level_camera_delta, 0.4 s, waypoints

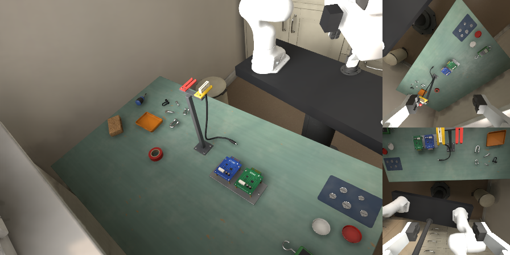R 38 300 806, 0 99 -12, -72 9 69, 80. L 245 323 452, -6 100 6, -2 6 -100, 80. Camera 837, -16 74 66, 98 21 0

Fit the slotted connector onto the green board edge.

L458516521511461505500
